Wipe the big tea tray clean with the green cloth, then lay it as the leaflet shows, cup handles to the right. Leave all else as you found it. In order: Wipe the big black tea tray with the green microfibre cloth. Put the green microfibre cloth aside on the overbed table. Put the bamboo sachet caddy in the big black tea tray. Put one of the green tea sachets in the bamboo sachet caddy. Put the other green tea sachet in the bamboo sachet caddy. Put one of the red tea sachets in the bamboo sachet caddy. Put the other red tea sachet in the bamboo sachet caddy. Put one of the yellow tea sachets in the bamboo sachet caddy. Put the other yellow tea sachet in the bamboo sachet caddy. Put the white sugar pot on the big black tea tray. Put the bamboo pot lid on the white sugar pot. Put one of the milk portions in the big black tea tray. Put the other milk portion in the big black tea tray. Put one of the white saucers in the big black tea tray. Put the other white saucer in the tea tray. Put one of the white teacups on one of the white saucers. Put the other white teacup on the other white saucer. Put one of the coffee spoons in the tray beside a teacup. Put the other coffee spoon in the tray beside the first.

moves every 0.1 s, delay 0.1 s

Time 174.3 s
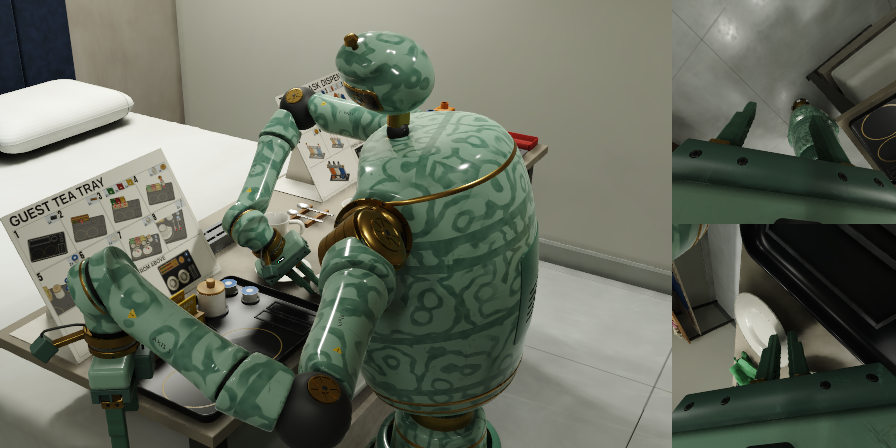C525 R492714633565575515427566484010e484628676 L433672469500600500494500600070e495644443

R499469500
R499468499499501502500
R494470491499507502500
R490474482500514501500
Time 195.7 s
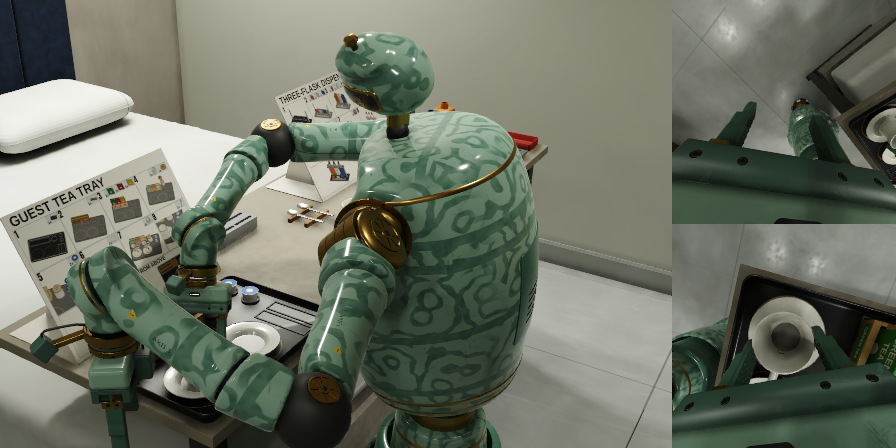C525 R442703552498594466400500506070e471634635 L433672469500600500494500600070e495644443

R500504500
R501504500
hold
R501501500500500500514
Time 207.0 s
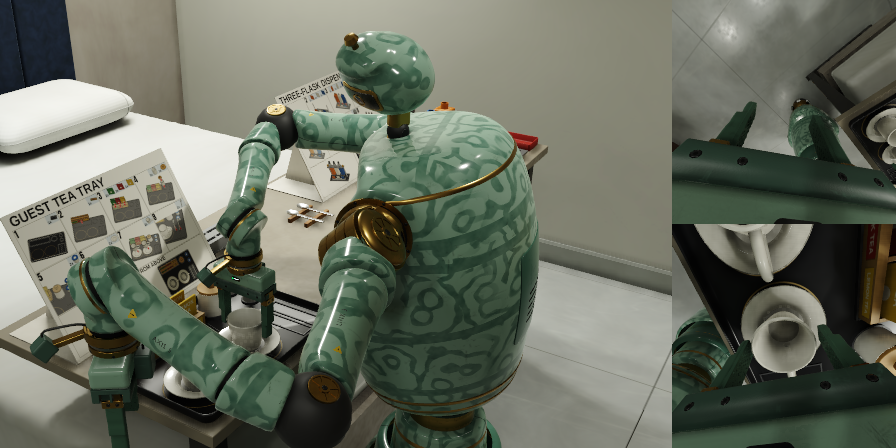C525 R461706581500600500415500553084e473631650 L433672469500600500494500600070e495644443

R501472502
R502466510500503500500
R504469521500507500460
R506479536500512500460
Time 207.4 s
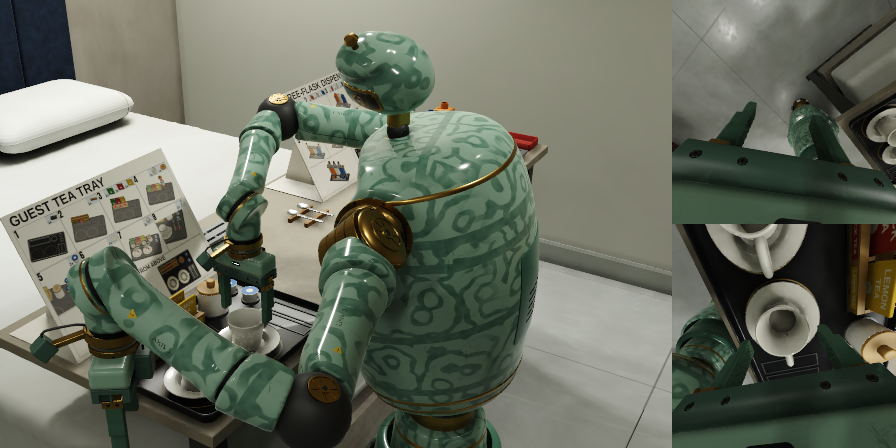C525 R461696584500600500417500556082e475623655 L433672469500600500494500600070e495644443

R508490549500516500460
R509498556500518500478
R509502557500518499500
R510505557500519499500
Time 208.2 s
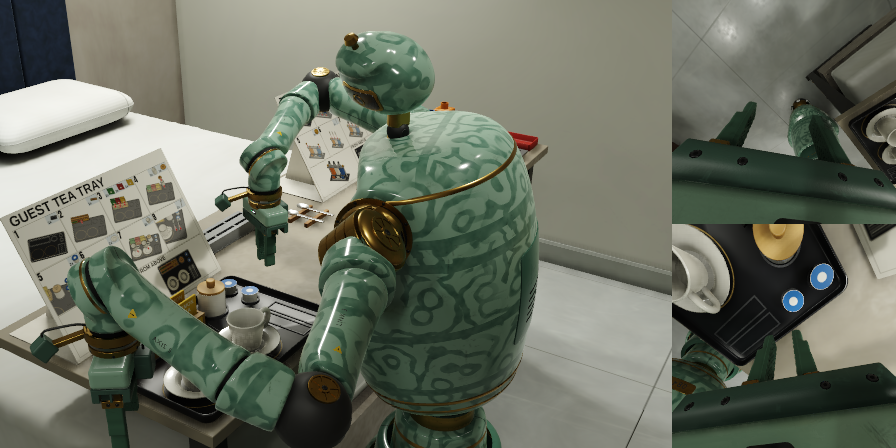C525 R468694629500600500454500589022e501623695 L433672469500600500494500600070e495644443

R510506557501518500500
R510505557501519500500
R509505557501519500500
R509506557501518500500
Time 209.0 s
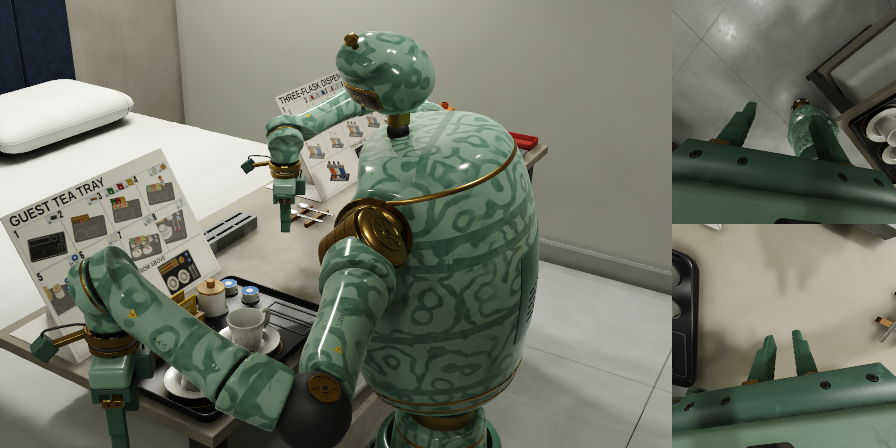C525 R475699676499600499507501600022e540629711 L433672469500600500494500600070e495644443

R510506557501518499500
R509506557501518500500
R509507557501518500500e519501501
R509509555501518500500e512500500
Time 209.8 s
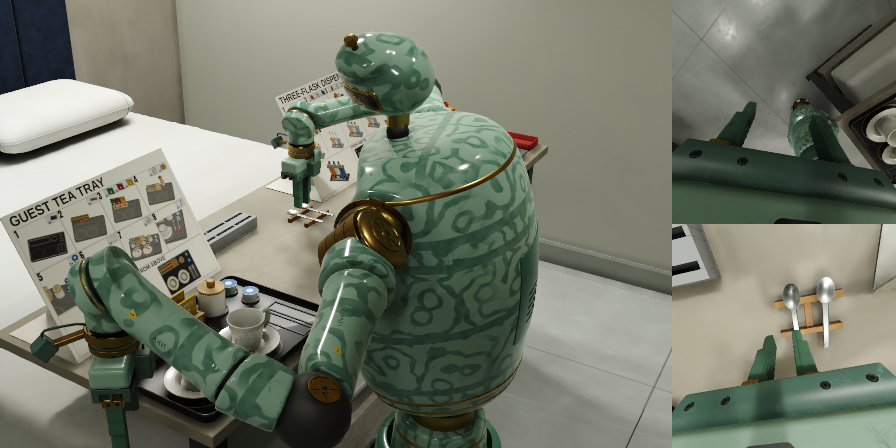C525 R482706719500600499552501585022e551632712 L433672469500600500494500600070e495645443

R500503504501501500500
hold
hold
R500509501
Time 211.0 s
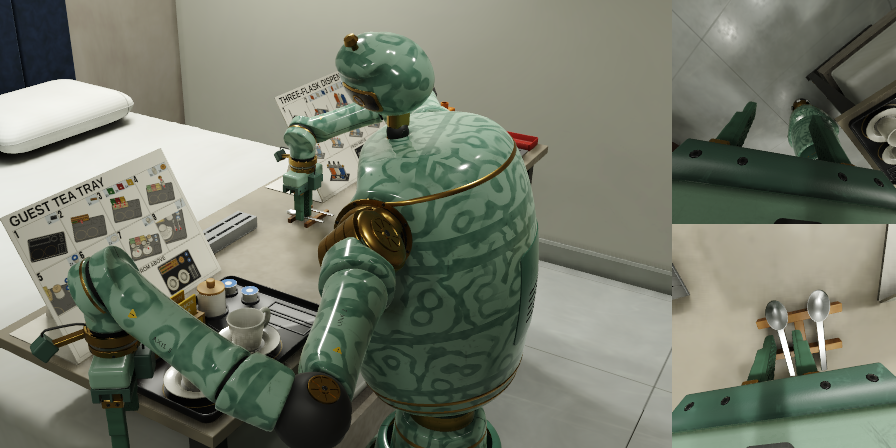C525 R482715721500600500553500585013e549634712 L433672469500600500494500600070e494644443

hold
hold
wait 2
R500486497
R500474491
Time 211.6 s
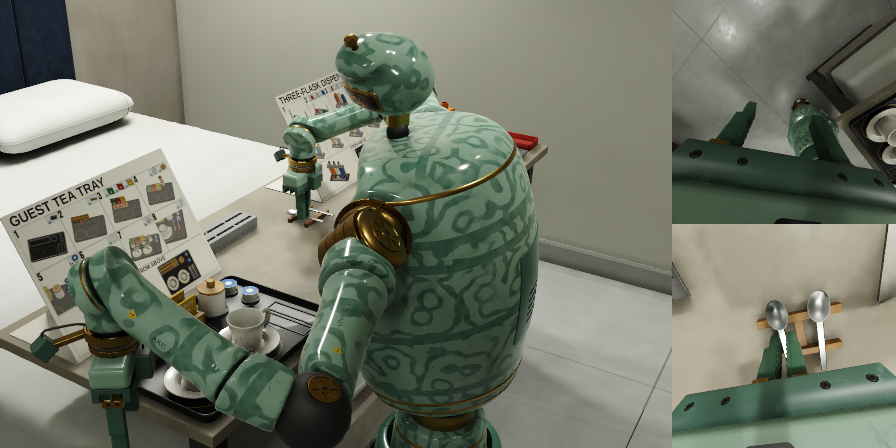C525 R482713721500600500553500585007e549633712 L433672470500600500494500600070e494645443

R499473475
R498481458
R497490449
R497496446
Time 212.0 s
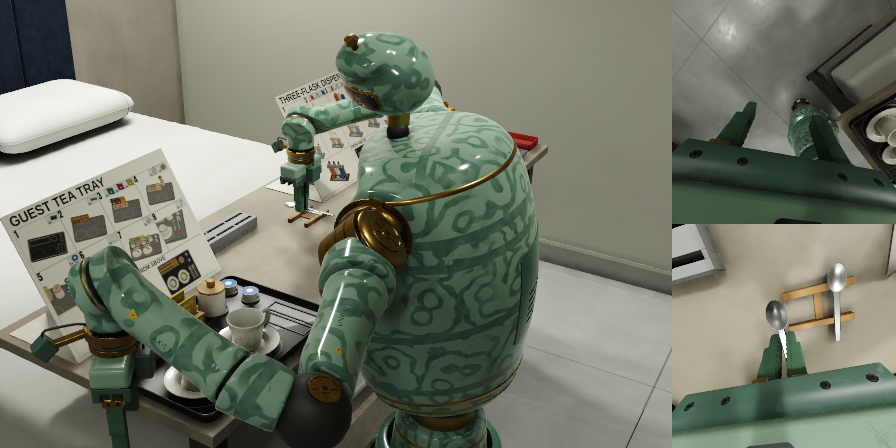C525 R481705706500600501553499585007e551632712 L433672469500600500494500600070e494644443

R497500445e486496500
R497501445
R497501445
R497502445
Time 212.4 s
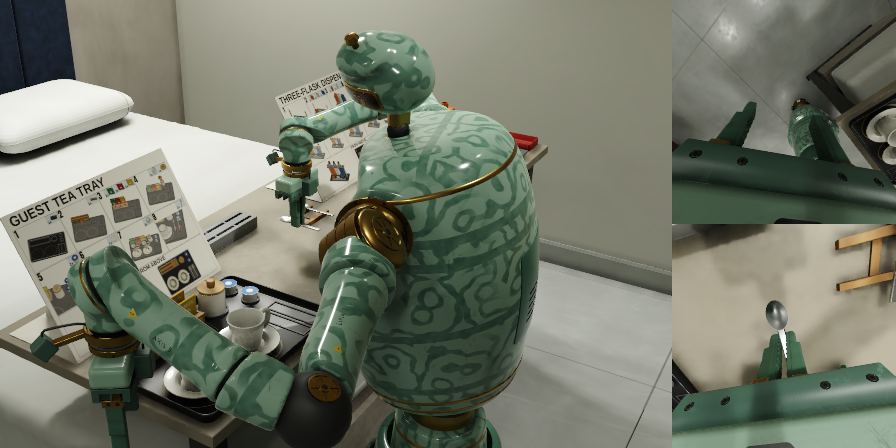C525 R480705683500600501553499585007e543631711 L433672469500600500494500600070e495644443

R497502445
R497502446
R497502445e459500491
R496501445e455500487
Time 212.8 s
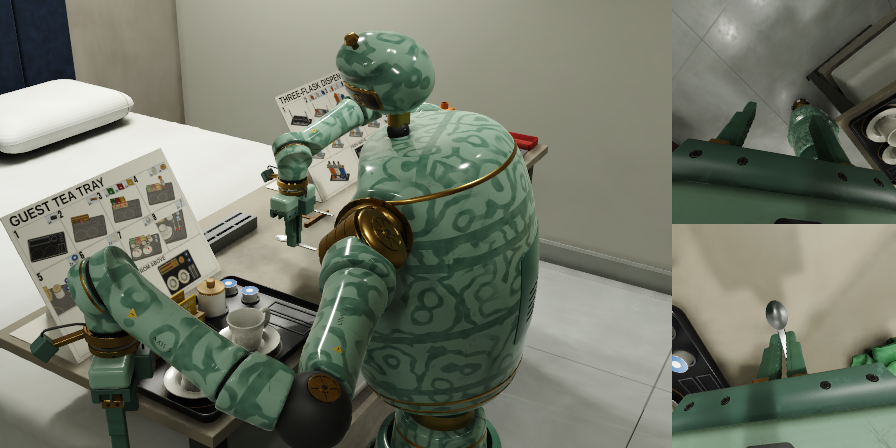C525 R479706660500600501553499585007e528631709 L433672469500600500494500600070e495644443

R496501445e453502483
R497501445
R497502445
R497502445
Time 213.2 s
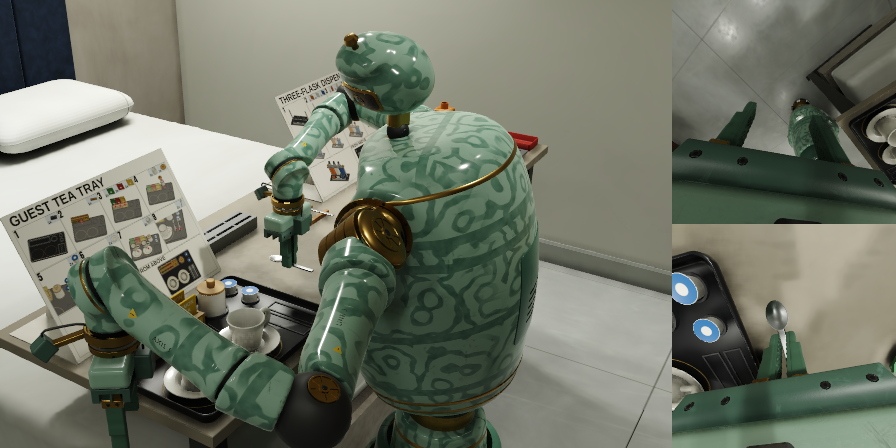C525 R477706637500600500553499585007e507633700 L433672469500600500494500600070e495644443

R497502446
R497503446500500501500
R497505448
R497507452
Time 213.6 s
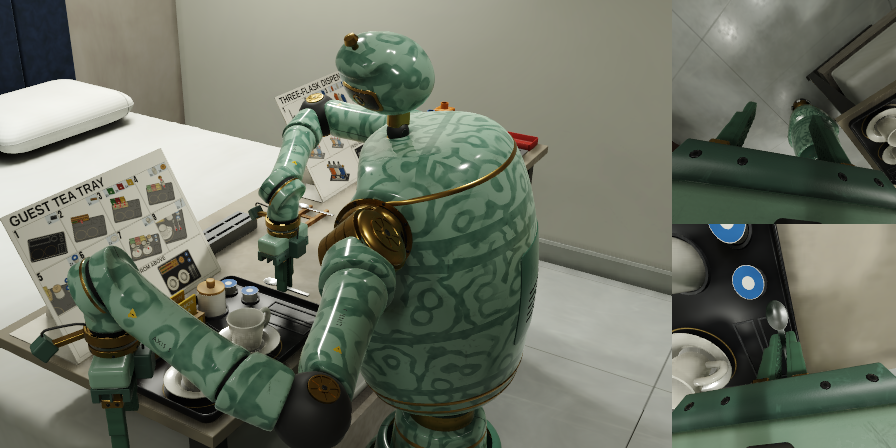C525 R476708614500600501553499585007e489638683 L433672469500600500494500600070e495644443

R498510463
R499511476
R500508489
hold
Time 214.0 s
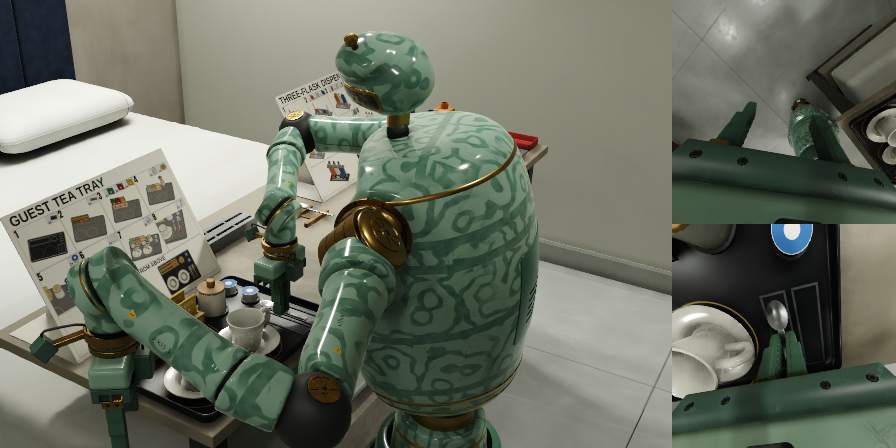C525 R476712603500600501553500585007e483642673 L433672469500600500494500600070e495644443

hold
hold
R500501501
R499502501
R499504501
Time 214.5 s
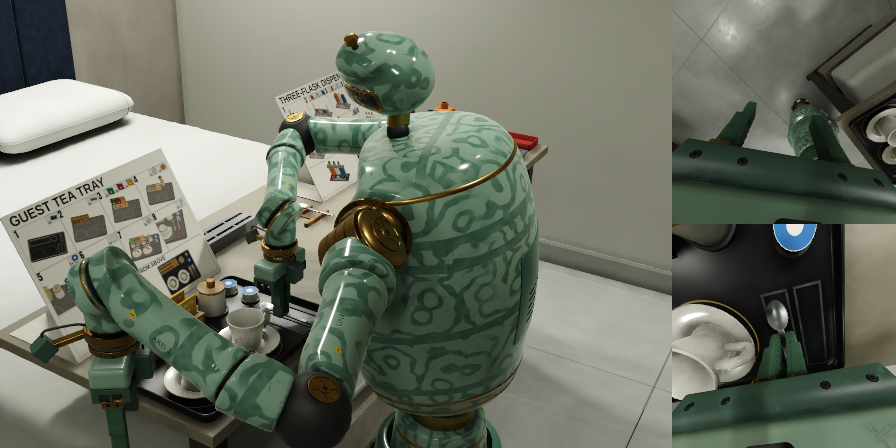C525 R475712603500600500553500585007e483643673 L433672469500600500494500600070e495644443

R500504500
R501504500
R501504500
R500505500
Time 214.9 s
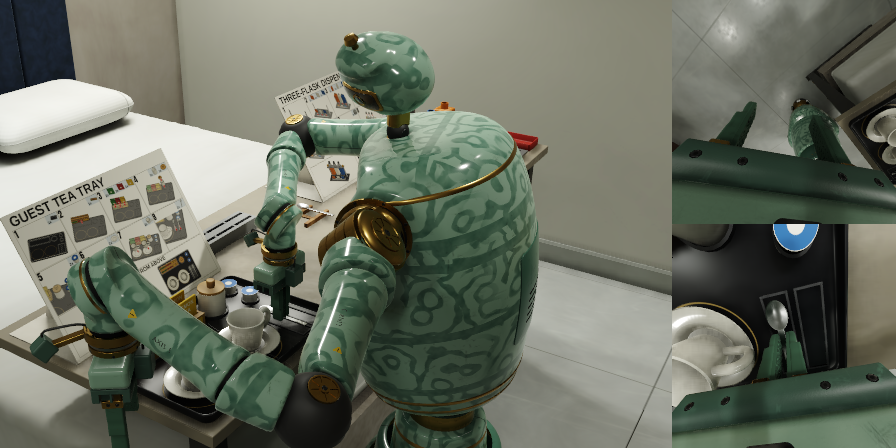C525 R475714603500600500553500585007e483644673 L433672469500600500494500600070e495644443

R500505500
hold
R501501500
R501500500500500500510
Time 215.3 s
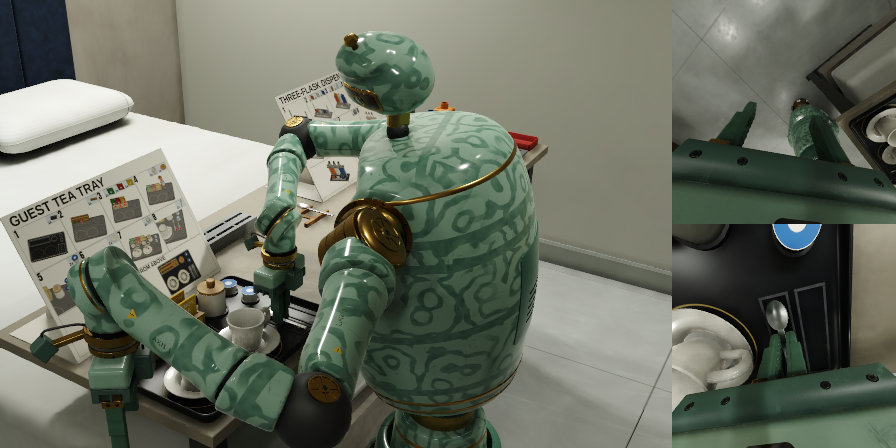C525 R475716603500600500553500585007e483645673 L433672469500600500494500600070e495644443

R500500500500500500507
hold
hold
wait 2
R501487500
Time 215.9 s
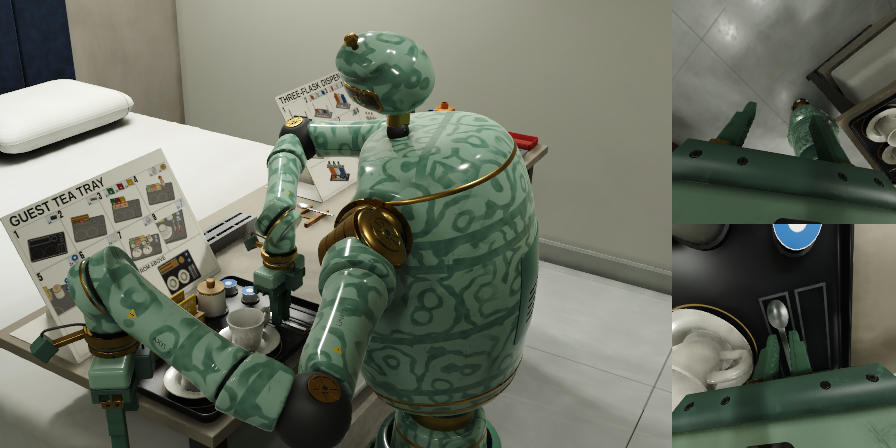C525 R475716603500600500553500585014e483645673 L433672469500600500494500600070e495644443

R500474500
R500466502
R501467507
R503473524499500498500
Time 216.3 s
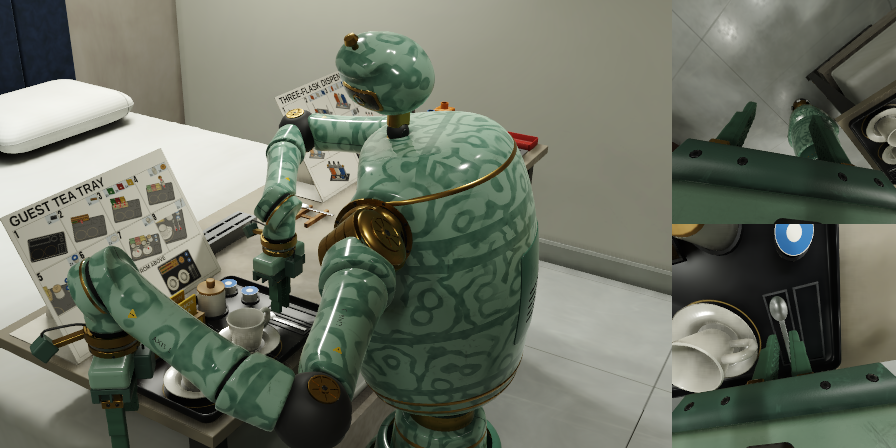C525 R475705604500600500553500585014e483637675 L433672469500600500494500600070e495644443

R505481541498500497507
R506489551498500497500e539487546
R507496553498500497500e543490542
R507500553498500496500
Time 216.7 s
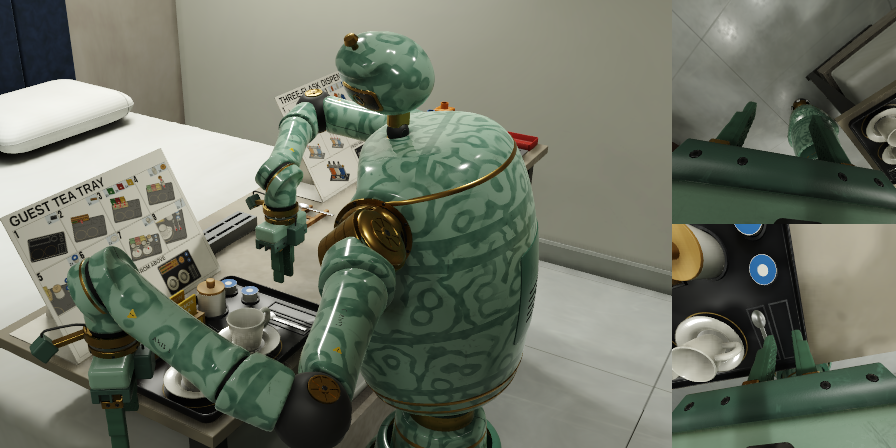C525 R477698621503600498553501585021e499632693 L433672470500600500494500600070e495644443

R506502554499500496500
R506502555499500497500
R507502554499500497500
R506502554499500497500
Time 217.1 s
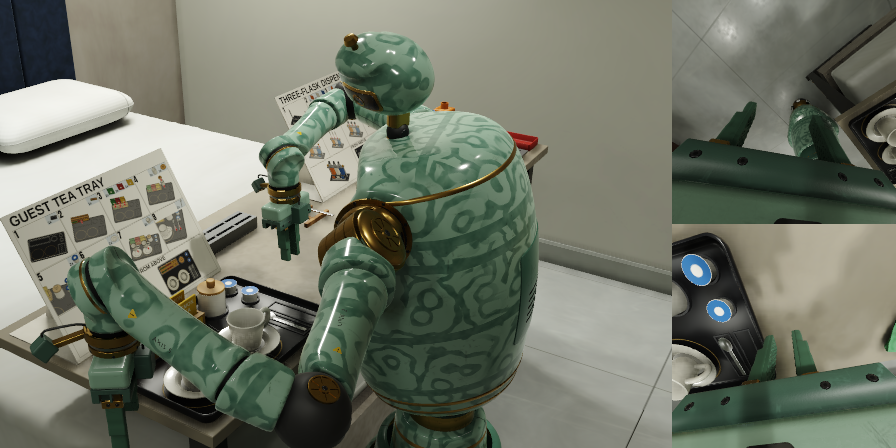C525 R479699644507600495553501585021e519631706 L433672469500600500494500600070e495644443

R506502554498500496500
R506503554498501496500
R506503554499501497500
R507502554499500497500
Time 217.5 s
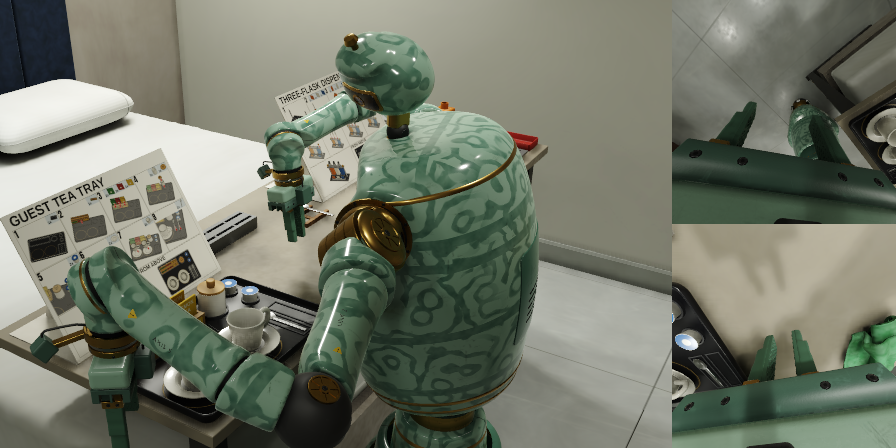C525 R482700666512599491554501584021e536631711 L433672469500600500494500600070e495644443

R507502554499500497500
R506502555499500496500e518497502
R506502555499500496500e512496501
R506502554499500497500
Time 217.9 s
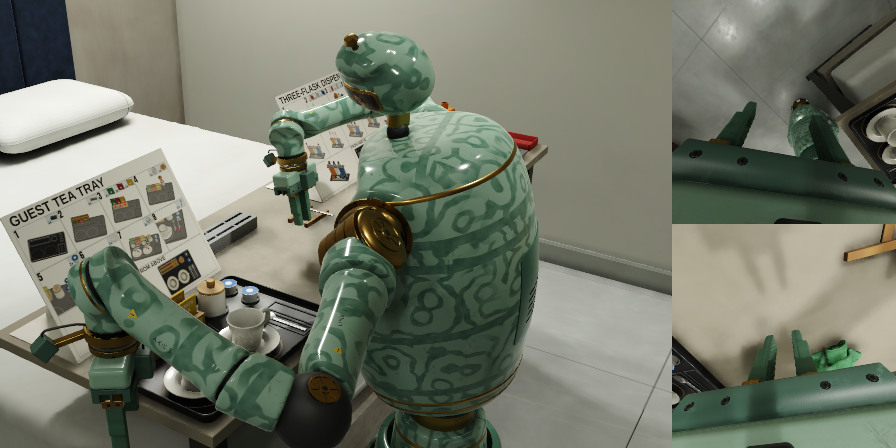C525 R484701689517598488554501584021e544630711 L433672469500600500494500600070e495644443

R506503554499500497500
R506503554499500497500
R506504554499500496500
R506505552500500497500
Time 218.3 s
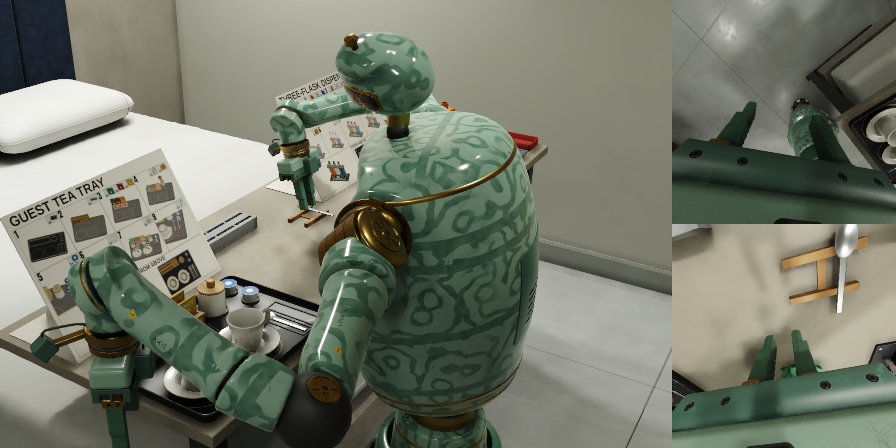C525 R486702712521597485554501584021e544630712 L433672469500600500494500600070e495645443

R505508548500500497500
R504511536
R503511524500500498500
R502507512
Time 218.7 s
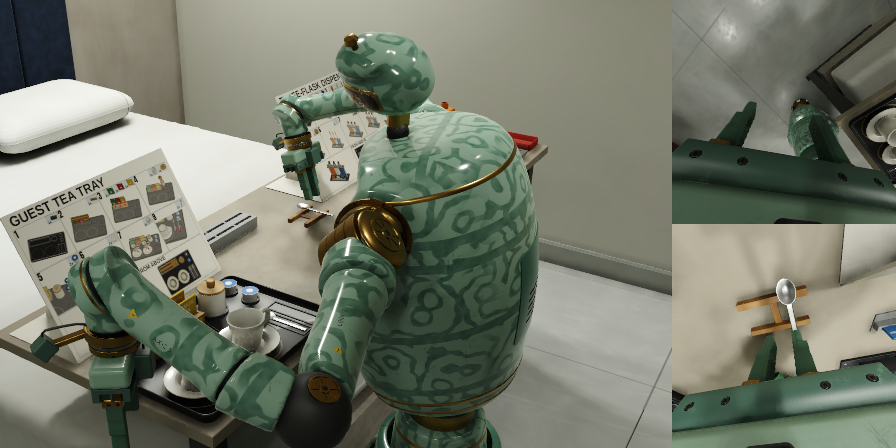C525 R488706729524596483554501584021e538632711 L433672470500600500494500600070e494645443

hold
hold
R500500500
R500502500
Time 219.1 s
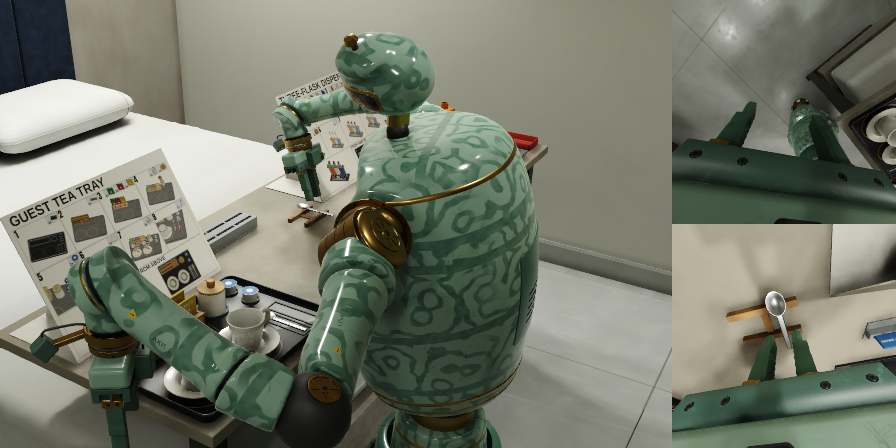C525 R488707731525595484554500584021e537632711 L433672469500600500494500600070e495644443

R499509500
R499516500
R500517500
R500514500
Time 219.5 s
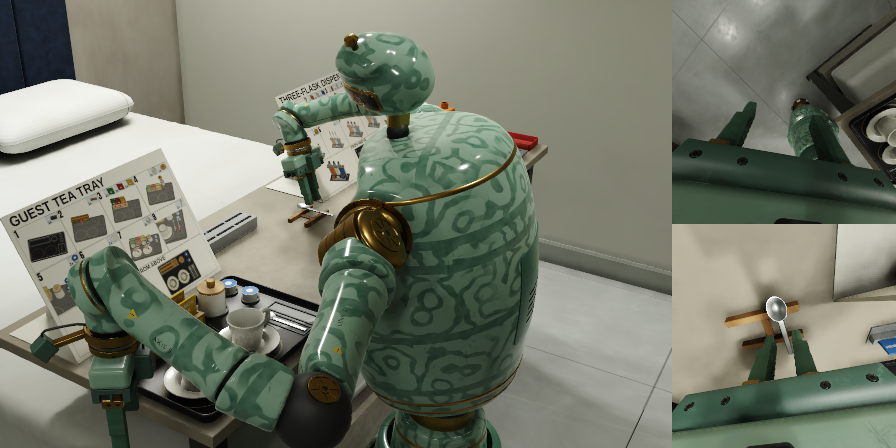C525 R488712731525595484554500584021e535635711 L433672469500600500494500600070e494644443

R500508500
hold
hold
R501499500501500500478
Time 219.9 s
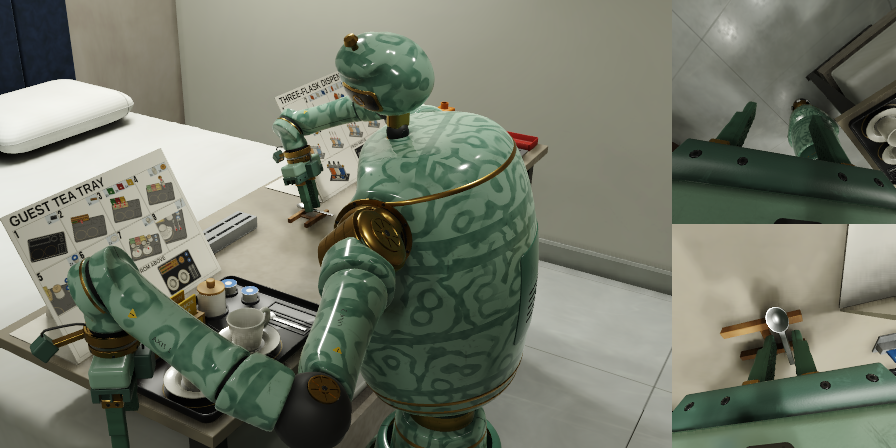C525 R488715731525595484554500584021e535635710 L433672469500600500494500600070e494644443

hold
hold
hold
hold
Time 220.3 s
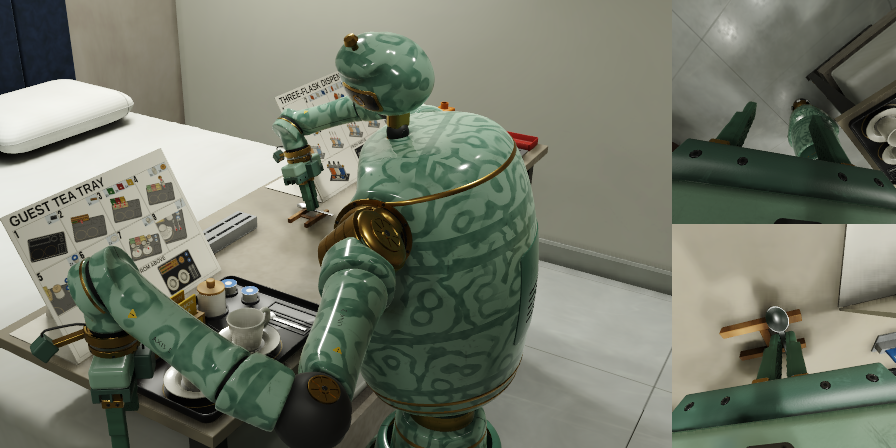C525 R488714731525596484554499584007e535635710 L433672469500600500494500600070e494644443

hold
R500486497
R500474491
R499473474
R498482457
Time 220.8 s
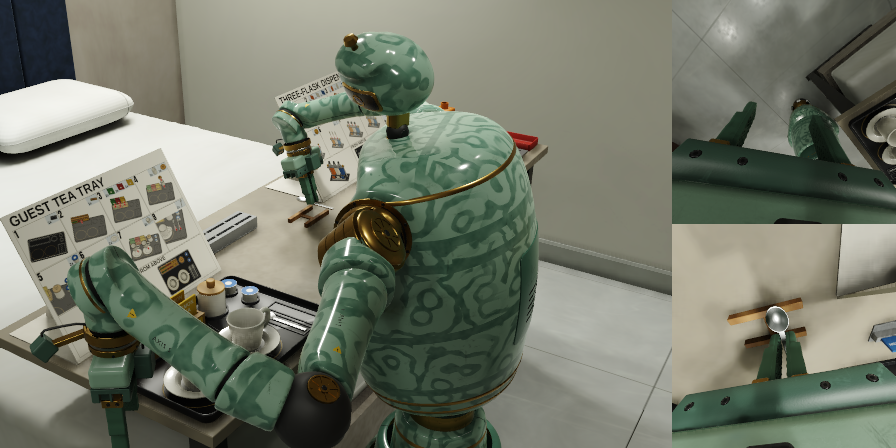C525 R488707726525596485554499584007e539632711 L433672469500600500494500600070e494644443

R496490448e509494501
R496495446e504495500
R497499445
R497501444
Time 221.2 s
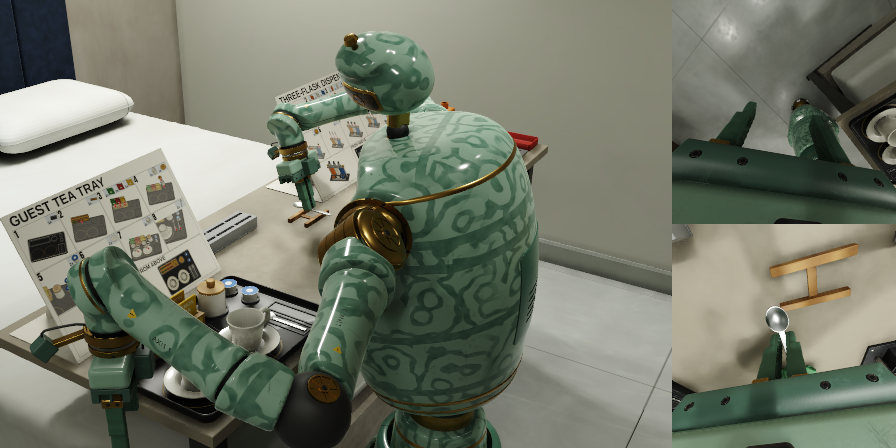C525 R486704704525596485554499584007e542630711 L433672469500600500494500600070e495644443

R497502444499500500500
R496501445
R496501444
R496501444
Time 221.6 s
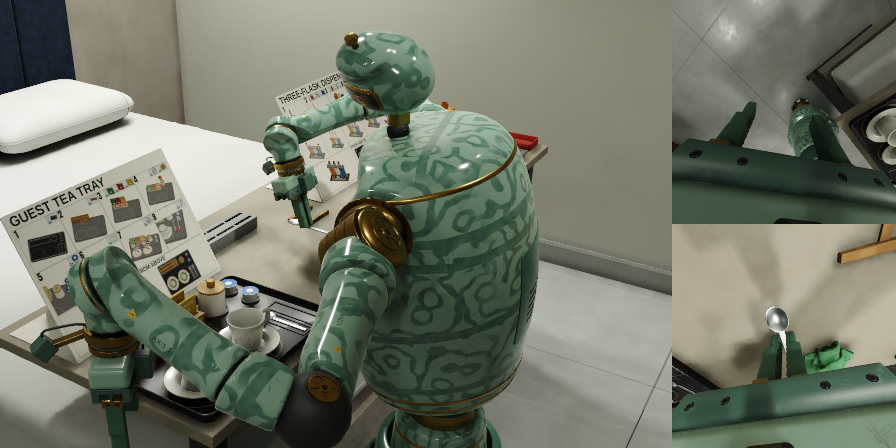C525 R485704681525596485554499584007e537632711 L433672469500600500494500600070e495644443

R496502444
R496502445e472502494
R496501445
R497501444499499500500
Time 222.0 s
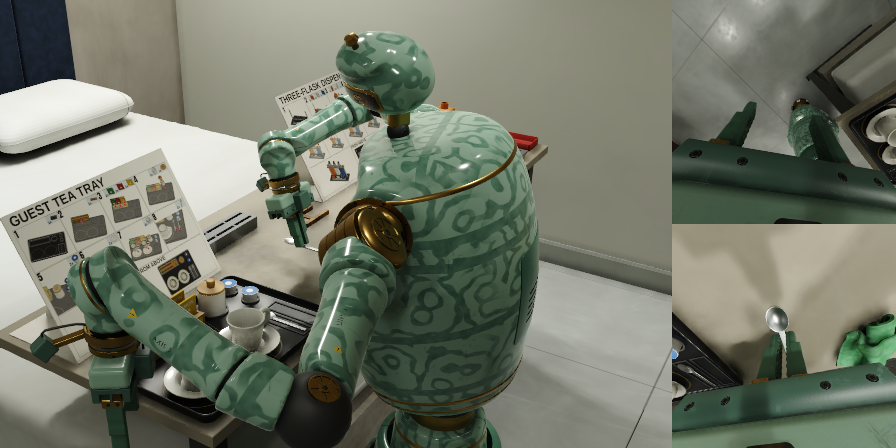C525 R483705658525596485554499584007e525633708 L433672469500600500494500600070e495644443

R497502443
R496502444
R496503445
R496503445
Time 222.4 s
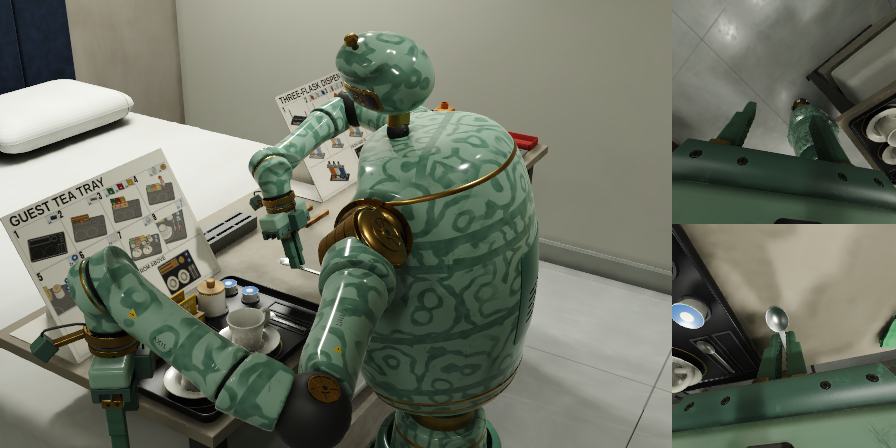C525 R482706634526596485553499585007e509637700 L433672469500600500494500600070e495644443

R496505446
R497507450
R498510461499500501500e474511475
R499512475
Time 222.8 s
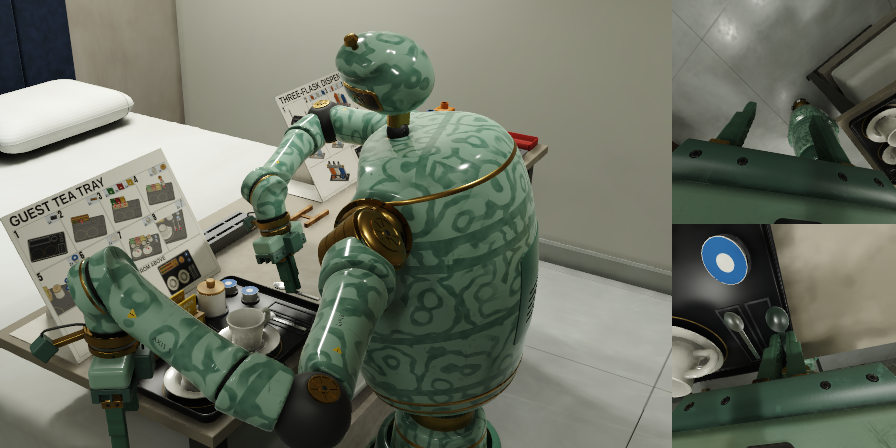C525 R481709615525596485553499585007e494642688 L433672469500600500494500600070e495644443

R500508487
hold
hold
R500500500
hold
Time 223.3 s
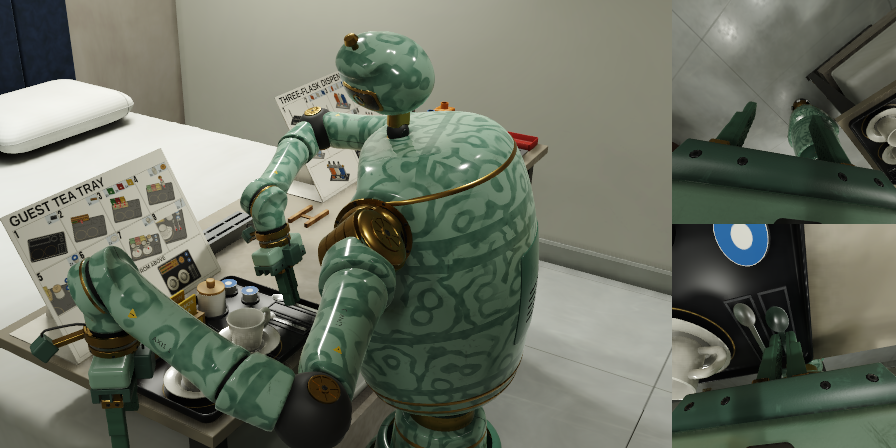C525 R481711611525596484553500585007e493644686 L433672469500600500494500600070e495644443

R499502501
R499503501
R499504501
R500505501
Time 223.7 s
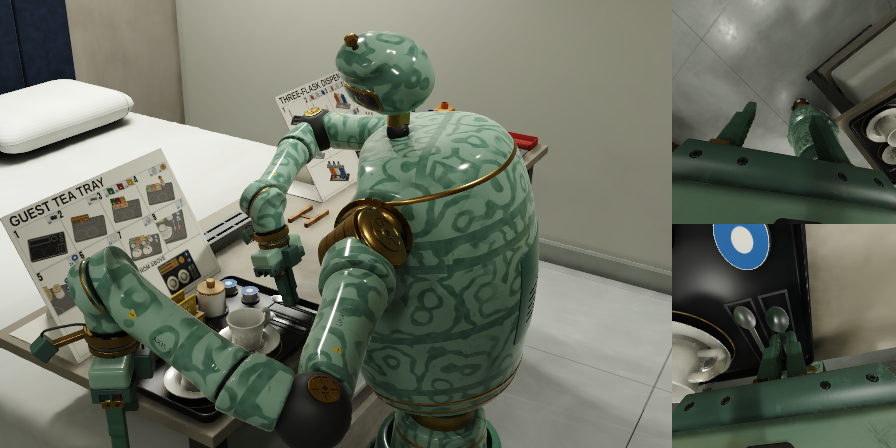C525 R480712612525596484553500585007e493644686 L433672469500600500494500600070e495644443

R500505500
R500505500
R501505500
R501504500
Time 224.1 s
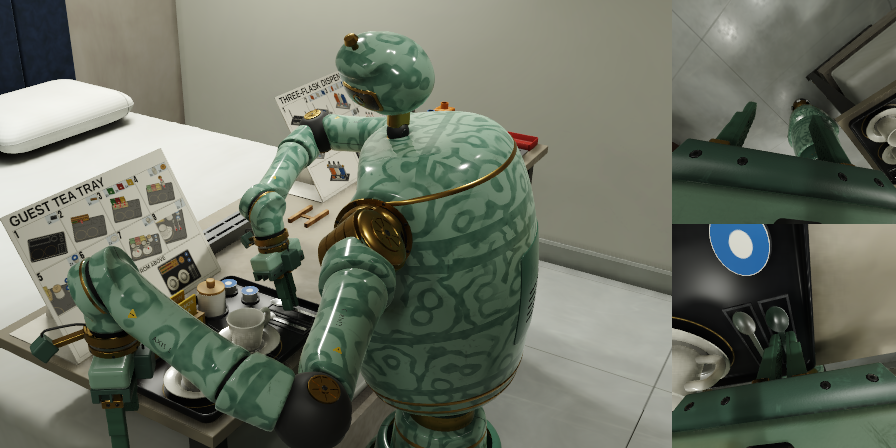C525 R480714612525596484553500585007e493646686 L433672469500600500494500600070e495644443

R500502500
R500501500500500500510
R501500500500500500507
hold
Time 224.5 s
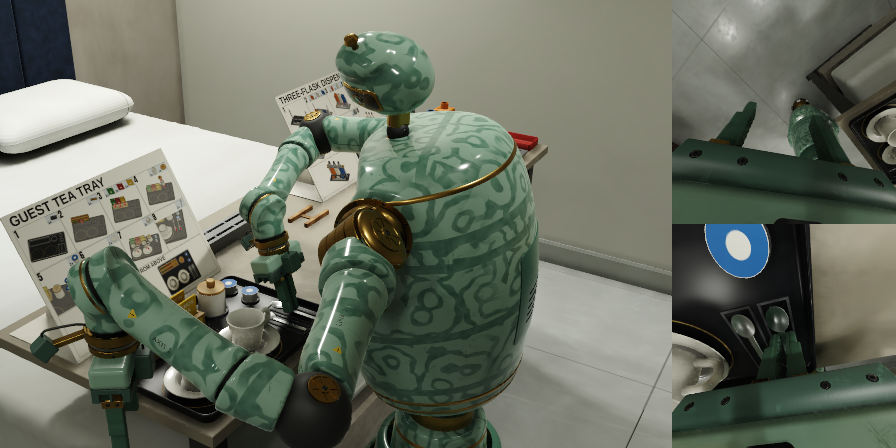C525 R480715612525596484553500585017e493646686 L433672469500600500494500600070e495644443

hold
hold
hold
R500487500
R501474500500500500540
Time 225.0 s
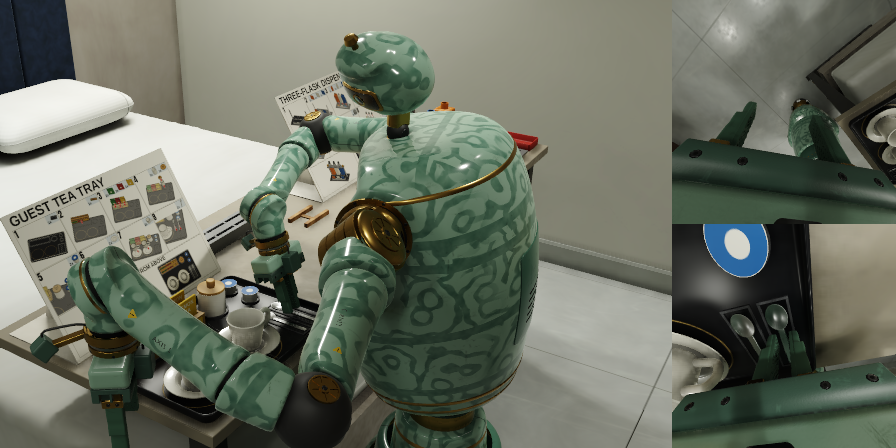C525 R480713612525596484553500585014e493645686 L433672469500600500494500600070e495644443

R502462503501500501540
R504457507502500503537
R507455514504500506500
R511457521506500509500
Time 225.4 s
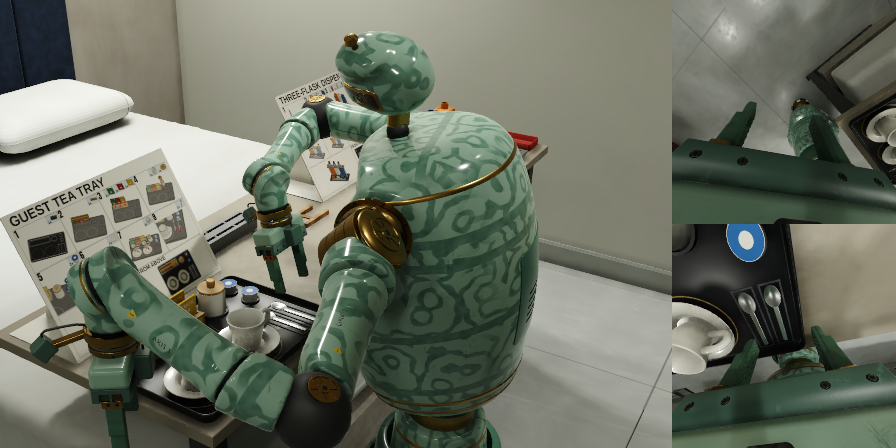C525 R482696615520597487553500585069e495634690 L433672469500600500494500600070e495644443

R513461525507500512500
R514468527508500512500
R512477523507500509500
R508485516505500507500
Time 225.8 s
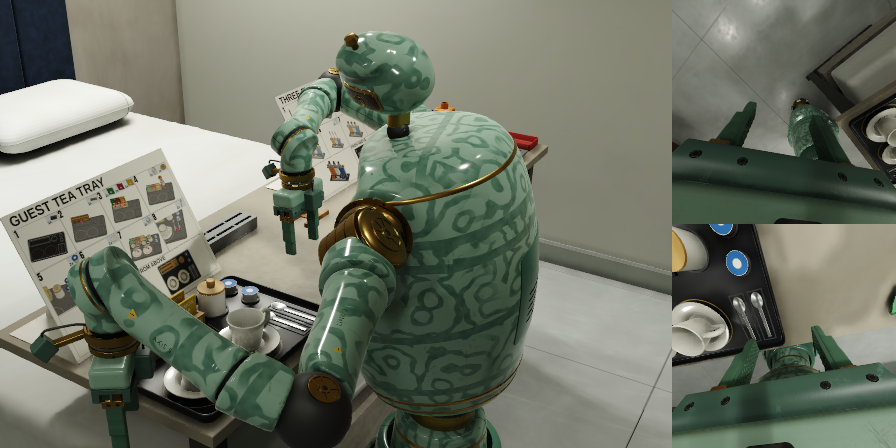C525 R487682626503600497553501585069e504622697 L433672469500600500494500600070e495644443

R504492508
R501497503502500501500
hold
hold
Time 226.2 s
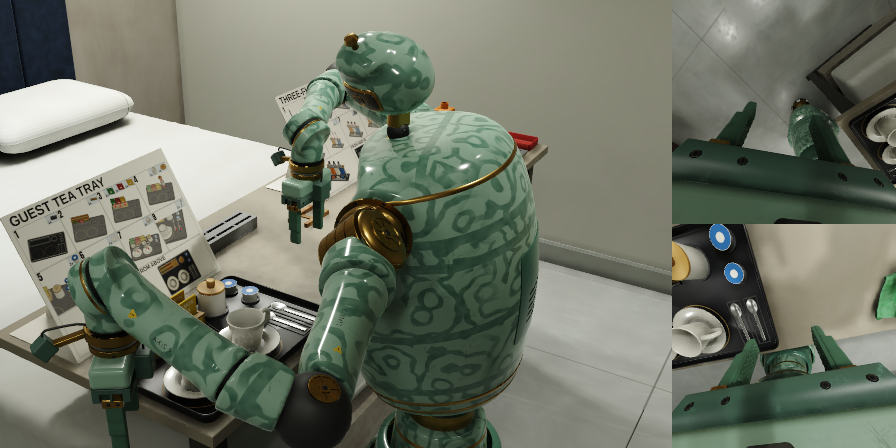C525 R488681628500600500553500585069e506620697 L433672469500600500494500600070e495644443

hold
hold
hold
hold
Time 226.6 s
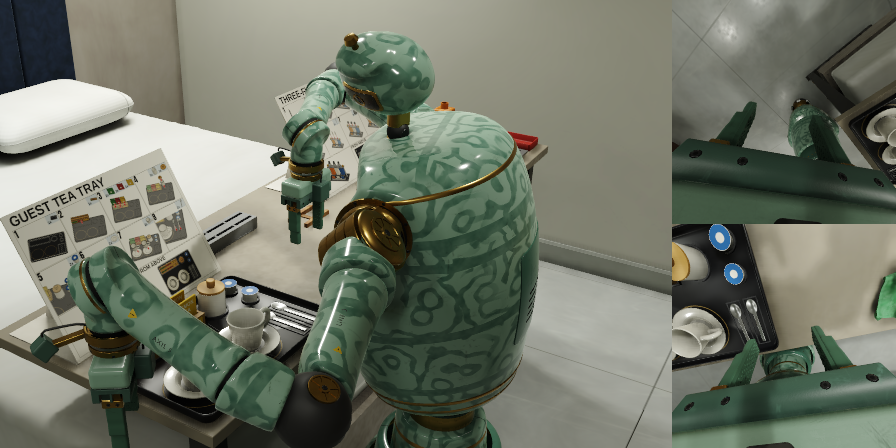C525 R488681628500600500553500585069e506620697 L433672469500600500494500600070e495644443

hold
hold
hold
hold
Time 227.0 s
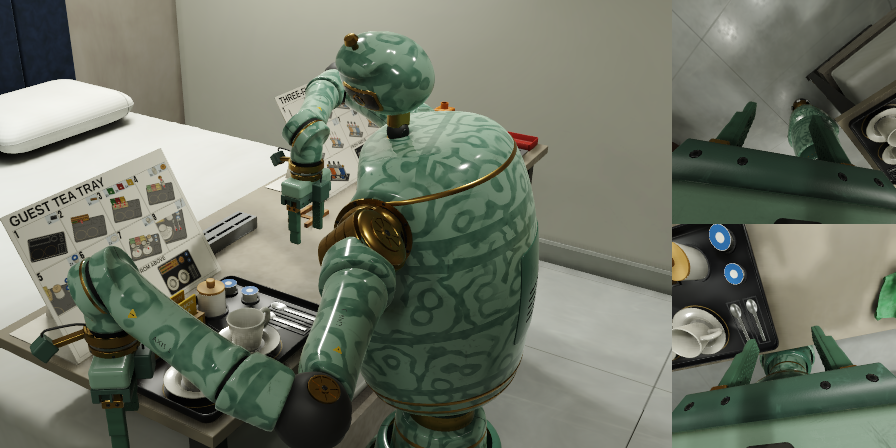C525 R488681628500600500553500585069e506620697 L433672469500600500494500600070e495644443

done
